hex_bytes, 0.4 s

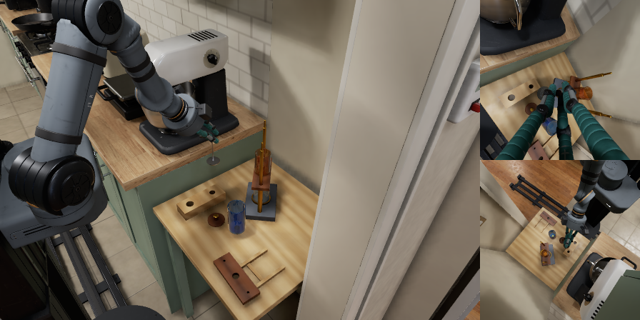R -91 588 858, 37 77 52, 45 -64 62, 16. Base. Camera 890, -1 62 78, 100 1 0

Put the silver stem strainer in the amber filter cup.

502B4281080A5E0A86ECF800800800
